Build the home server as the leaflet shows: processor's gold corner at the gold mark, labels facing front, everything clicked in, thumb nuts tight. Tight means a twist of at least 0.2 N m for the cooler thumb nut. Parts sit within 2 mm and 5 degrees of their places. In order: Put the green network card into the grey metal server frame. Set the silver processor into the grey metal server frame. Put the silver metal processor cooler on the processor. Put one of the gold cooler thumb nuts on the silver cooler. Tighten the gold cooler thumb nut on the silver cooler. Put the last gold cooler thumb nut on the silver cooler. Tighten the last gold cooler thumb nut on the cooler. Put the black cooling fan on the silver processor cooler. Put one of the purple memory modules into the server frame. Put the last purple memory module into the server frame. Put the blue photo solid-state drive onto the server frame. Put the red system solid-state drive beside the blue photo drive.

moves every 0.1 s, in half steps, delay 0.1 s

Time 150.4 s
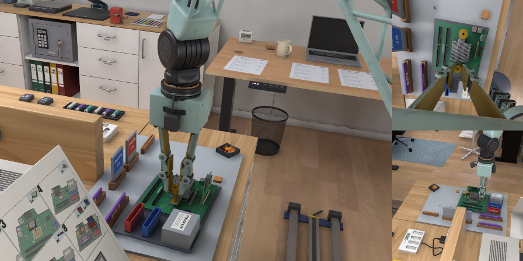C527 R501643465500600500590500457024e529453421

R500500500500582500500
R500500500500582500500
R500500500500582500500
R500500500500582500500
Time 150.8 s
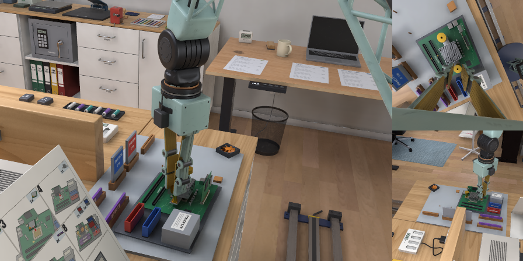C527 R501643465500600500549500413024e529453421

R500500500500582500500
R500500500500582500500
R500500500500582500500
R500500500500582500500
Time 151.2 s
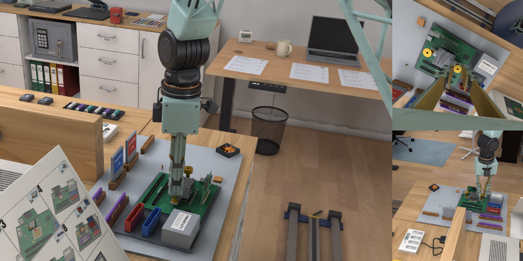C527 R501643465500600500491500400024e529453421

R500500500500584500500
R500500500500584500500
R500500500500582500500
R500500500500582500500
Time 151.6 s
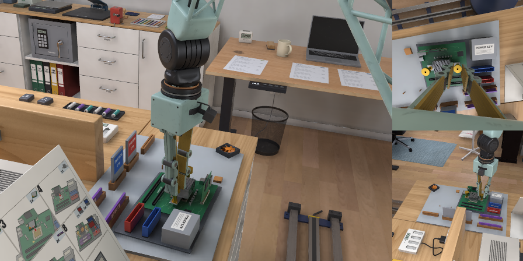C527 R501643465500600500436500423024e529453421

R500500500500584500500
R500500500500584500500
R500500500500582500500
R500500500500582500500
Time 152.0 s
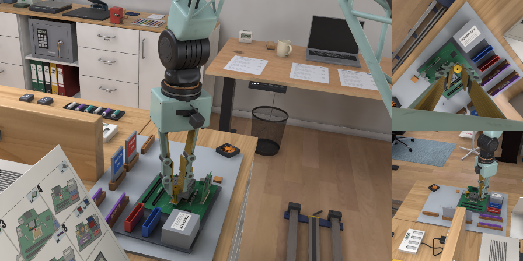C527 R501643465500600500403500474024e529453421

R500500500500584500500
R500500500500584500500
R500500500500582500500
R500500500500582500500
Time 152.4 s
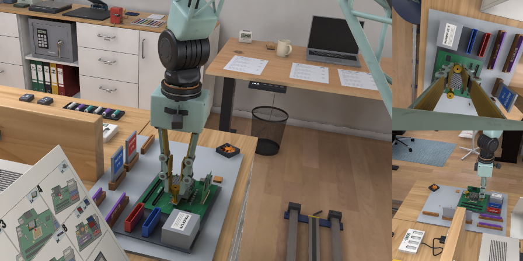C527 R501643465500600500406500534024e529453421

R500500500500584500500
R500500500500584500500
R500500500500584500500
R500500500500584500500
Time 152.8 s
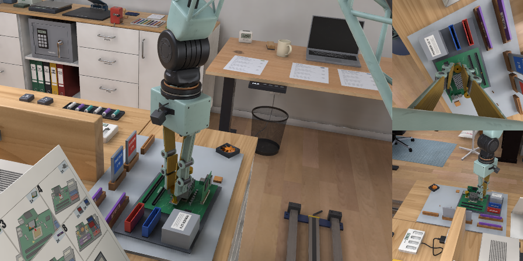C527 R501643465500600500442500582024e529453421

R500500500500584500500
R500500500500582500500
R500500500501584502500
R500500500501584502500
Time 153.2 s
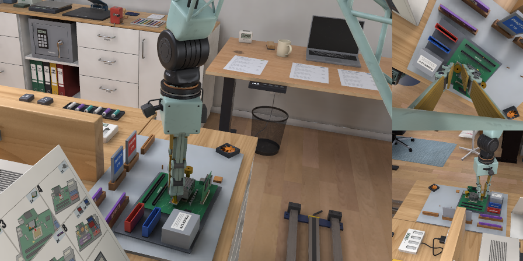C527 R501643465500600500500500600024e529453421

R500500500500582500500
R500500500497584499500
R500500500500584500500
R500500500501578502500
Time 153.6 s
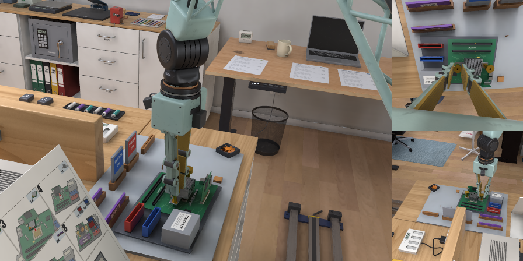C527 R501643465501600500556500583023e529453421

R500500500501550502500
hold
R500500500499504498500
hold
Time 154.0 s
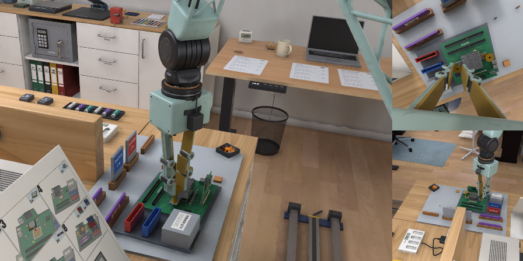C527 R501643465500600499573500569024e529453421

hold
R500500500500502500510
R500500500500502500507
hold
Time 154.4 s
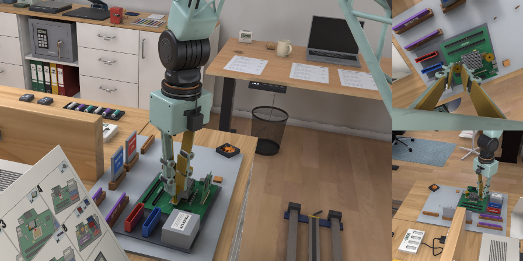C527 R501643465500600500573500568024e529453421

hold
R500500500500496500500
R500500500500466500500
R500500500500436500500
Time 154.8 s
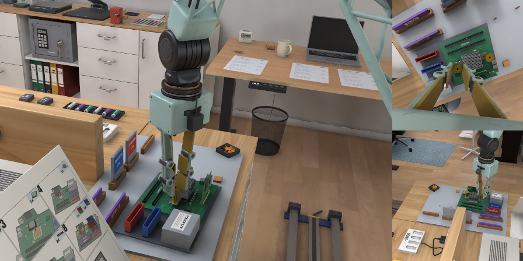C527 R501643465500600500566500575031e529453421

R500500500500420500500
R500500500500418500500
R500500500500418500500
R500500500500418500500
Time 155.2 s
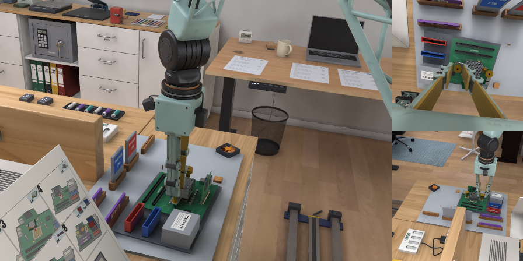C527 R501643465500600500513500599031e529453421

R500500500500418500500
R500500500500418500500
R500500500500420500500
R500500500500420500500
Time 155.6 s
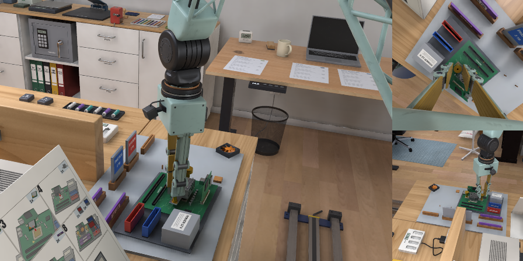C527 R501643465500600500454500589031e529453421

R500500500500418500500
R500500500500418500500
R500500500500418500500
R500500500500418500500
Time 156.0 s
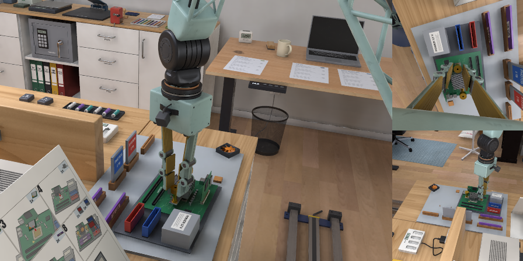C527 R501643465500600500412500547031e529453421

R500500500500418500500
R500500500500418500500
R500500500500418500500
R500500500500420500500
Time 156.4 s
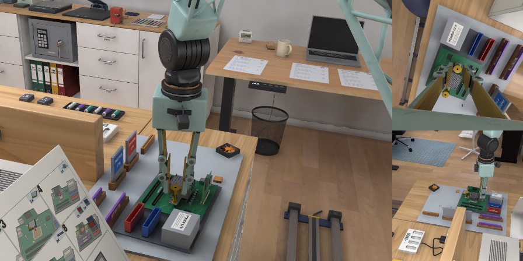C527 R501643465500600500401500488031e529453421

R500500500500420500500
R500500500500418500500
R500500500500428500500
R500500500500458500500
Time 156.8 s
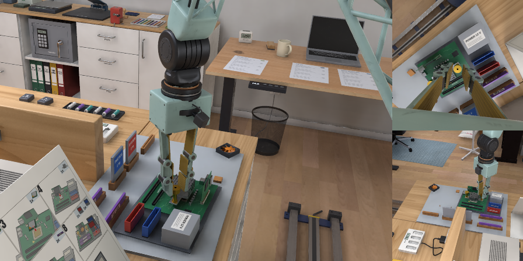C527 R501643465500600500423500436031e529453421

hold
hold
R500500500500502500469
hold
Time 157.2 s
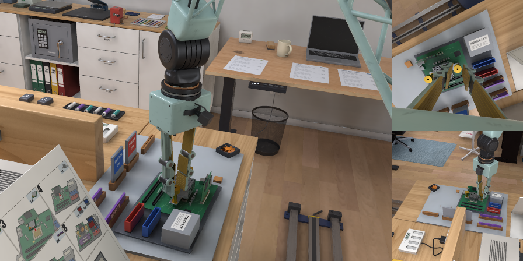C527 R501643465500600500427500431031e529453421

hold
hold
hold
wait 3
R500500500500534500500
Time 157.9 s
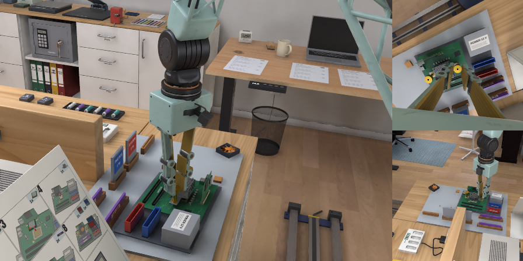C527 R501643465500600500427500431024e529453421

R500500500500566500500
R500500500500582500500
R500500500500584500500
R500500500500584500500
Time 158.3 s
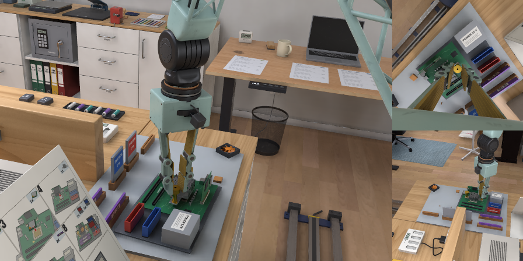C527 R501643465500600500405500470024e529453421

R500500500500584500500
R500500500500586500500
R500500500500586500500
R500500500500584500500
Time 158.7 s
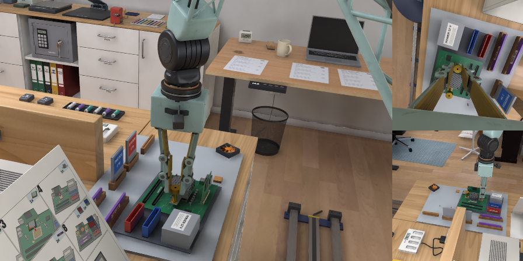C527 R501643465500600500405500531025e529453421

R500500500500582500500
R500500500500582500500
R500500500500584500500
R500500500500584500500
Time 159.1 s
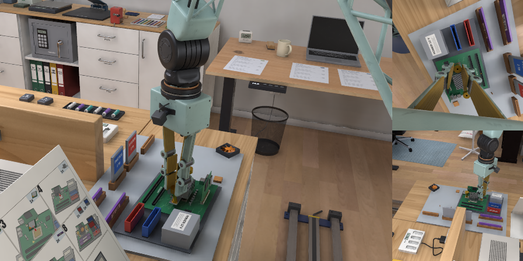C527 R501643466500600500439500580025e529453421

R500500500500582500500
R500500500500582500500
R500500500500566500500
R500500500500534500500
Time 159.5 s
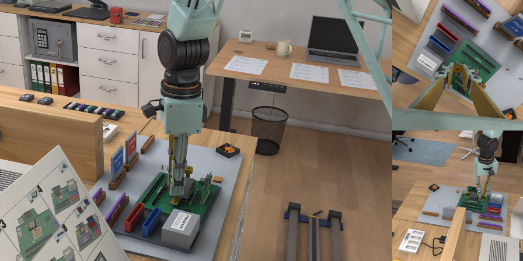C527 R501643466500600500495500600025e529453421

hold
hold
R500500500500532500500
R500500500500566500500
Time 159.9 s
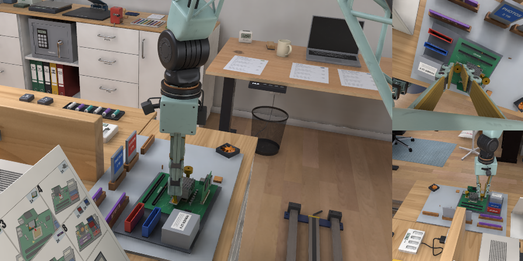C527 R501643466500600500505500600024e529453421

R500500500500582500500
R500500500500584500500
R500500500500582500500
R500498500500556500500
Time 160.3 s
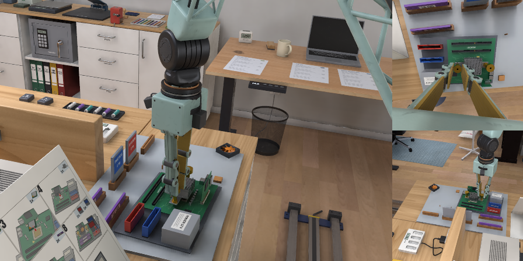C527 R501643466500600500560500580024e529453421

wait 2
R500500500500502500500
hold
R500500500500502500510
R500500500500502500507
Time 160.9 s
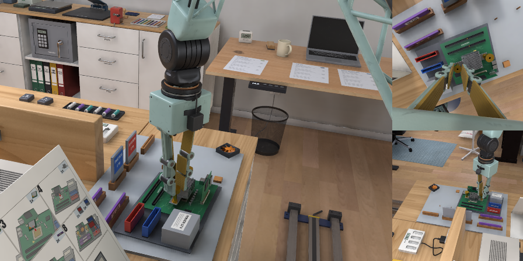C527 R501643466500600500572500569024e529453421

hold
hold
hold
hold
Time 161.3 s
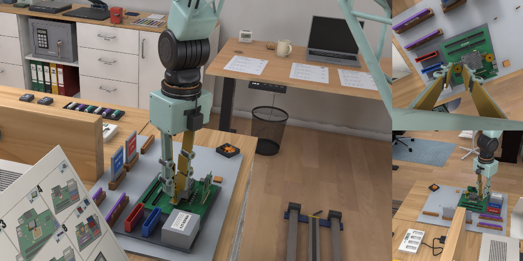C527 R501643466500600500573500569031e529453421

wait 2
R500472500
R503446501502498499500
R508436512502492499500
R515454531502482495540
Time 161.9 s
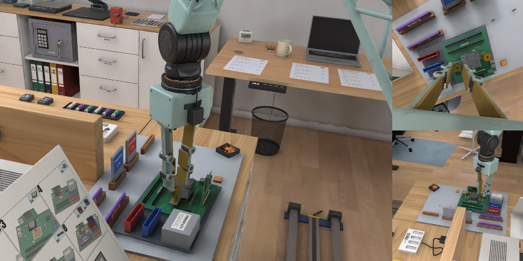C527 R501636466500600501572500570031e533447416

R527482560503466490540
R540502584505450485540
R547518598509442482539
R547520598511440482500
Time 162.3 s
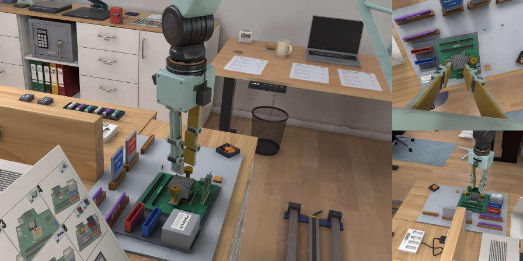C527 R508632479506600504549494587053e535450421

R545518599510442480500
R548518600509442478500
R548518600509442476500
R549518599509442476500
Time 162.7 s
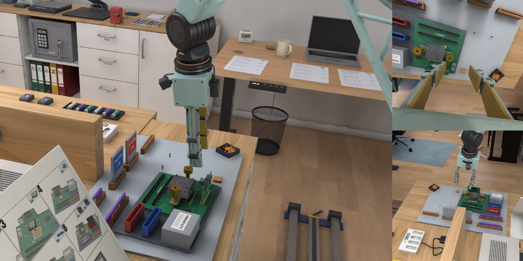C527 R517636500515598512508487599072e536458431

R546518601508442474500
R546518601509442471500
R548518600508442470500
R547518598507444470500
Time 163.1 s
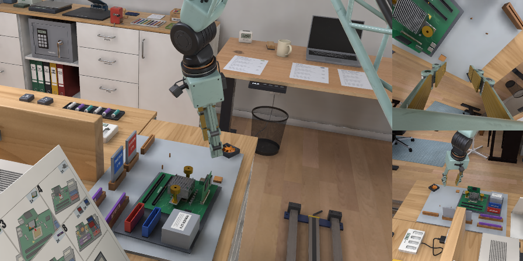C527 R527640520524594522464488593072e537466439

R545518599504444469500
R544520595504448469500
R536536572505462477500
R525548546506480487500
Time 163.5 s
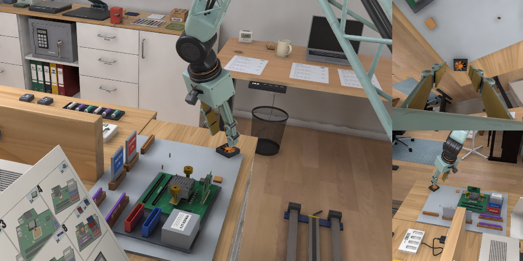C527 R536644540532589532431499572072e538476448

R514536521506492494500
R505514509
hold
R498502501
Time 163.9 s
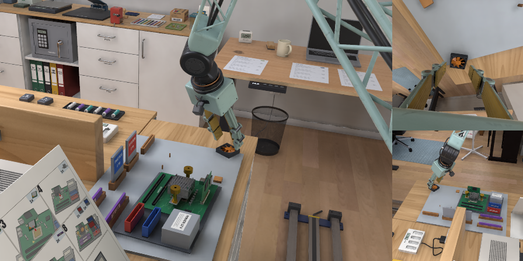C527 R539650544534587536427500568072e537479451

hold
hold
R503516503
R506532506
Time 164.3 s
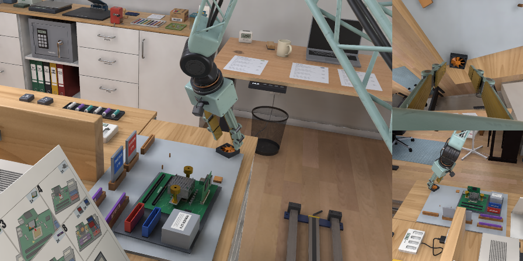C527 R539650544534587536427500568072e537480451

R507538508
R506530504502500499500
R503518503
R503510501
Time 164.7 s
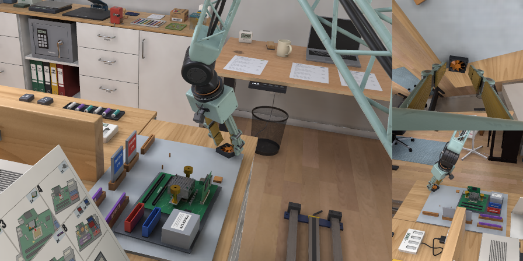C527 R540657545534587536427500568072e536485455

hold
hold
hold
R500498500500500500460
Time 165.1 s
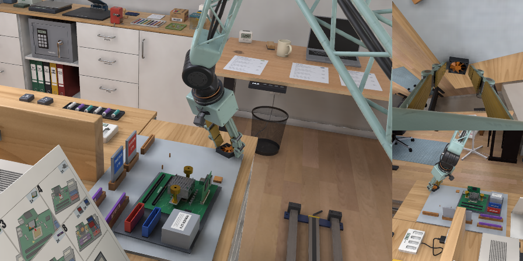C527 R540658545534587537427500568072e536485455

R500500500500500500460
R500500500500500500460
R500500500500500500460
R500500500500500500460
R500500500500500500490
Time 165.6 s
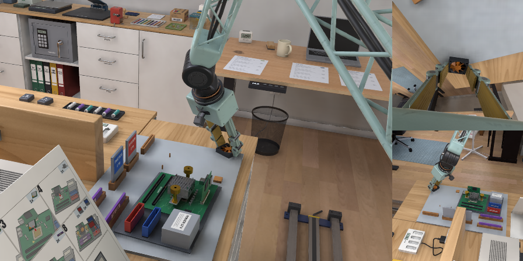C527 R540658545534587537427500568055e536485455

R500500500500500500490
R500500500500500500490
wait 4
R494480487500498500500
R484460472500494500500
R469452443500490500500
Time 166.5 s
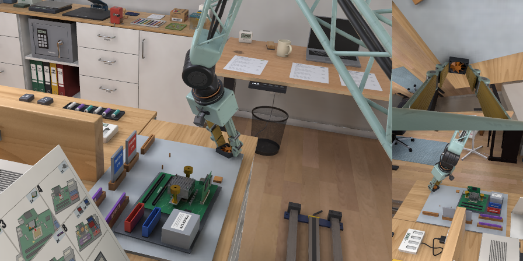C527 R539655544533586538426499567055e536481452

R460464421497488499500
R453470408497486499500
R453468406497486499500
R453470408496486499500
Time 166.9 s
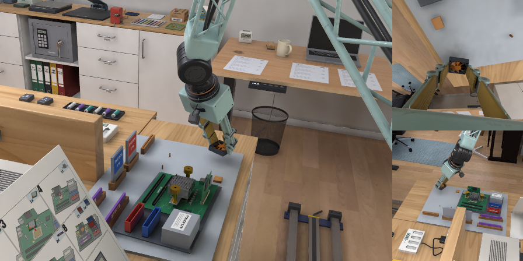C527 R531647527529586542420498559055e531469439

R453470406496486499500
R454470406496486499500
R454468406496486499500
R453470406496486499500
